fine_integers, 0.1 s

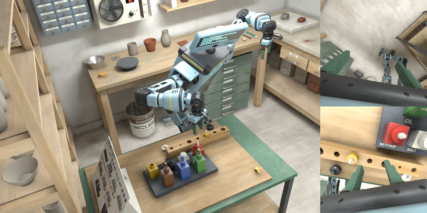R 300 -470 157, 0 0 -100, -8 -100 0, 50. L 368 364 278, 0 0 -100, 0 -100 0, 110. Base. Camera 966 -1540 1238, -54 62 -58, 80 60 -10
29982,-46998,15715,31339,-1309,-1,5008,36765,36367,27782,-31407,-1,0,11000,0,0,0

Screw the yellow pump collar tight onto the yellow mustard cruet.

30909,-41759,15015,31304,2661,-102,5008,36774,36371,27771,-31416,0,0,11000,-2,-1,-3
